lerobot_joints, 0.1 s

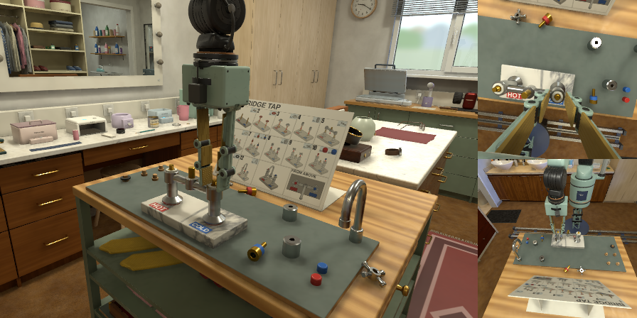R joints 17 45 98 0 37 -17, 805 -236 1007, 0 0 -100, -1 -100 0, 40. Torso joints 233. Camera 323 -681 1257, 75 59 -30, 63 -78 4
{"j1.pos": 17.0, "j2.pos": 44.7, "j3.pos": 98.1, "j4.pos": 0.2, "j5.pos": 37.2, "j6.pos": -16.8, "grip.pos": 23, "t1.pos": 233.3}

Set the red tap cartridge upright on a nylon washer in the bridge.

{"j1.pos": 17.0, "j2.pos": 44.4, "j3.pos": 98.0, "j4.pos": 0.2, "j5.pos": 37.5, "j6.pos": -16.8, "grip.pos": 23, "t1.pos": 233.3}
